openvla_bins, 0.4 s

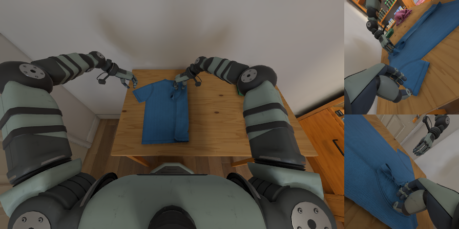R 47 -164 718, 0 49 87, -99 -15 8, 14, tips 13 26 104, 18 52 105, 3 53 105, -11 53 102. L -239 -164 670, 1 50 87, -98 17 -9, 20, tips 13 -23 104, 18 -56 105, 3 -56 105, -10 -56 102. Base. Head 0 60. Camera 563, 0 -49 -87

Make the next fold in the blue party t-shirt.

105 129 127 128 129 130 43 128 128 128 128 128 128 128 128 128 128 128 128 129 130 132 128 128 128 63 128 128 128 128 128 128 128 128 128 128 128 128 128 128 128 128 128
